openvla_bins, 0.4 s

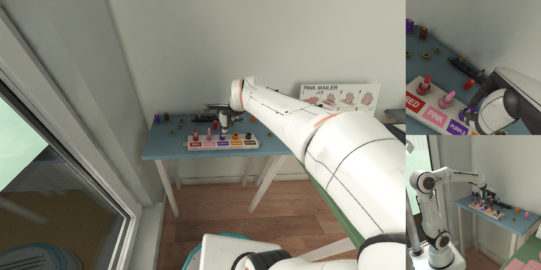R 95 -20 688, -1 74 67, -4 -67 74, 1, tips 21 48 176, 23 77 178, 10 64 89, -15 61 79, -31 60 72. Base. Camera 515, 0 -74 -67

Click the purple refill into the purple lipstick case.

128 122 123 128 128 128 5 126 108 134 125 147 136 128 128 128 128 128 128 128 128 128 128 128 128
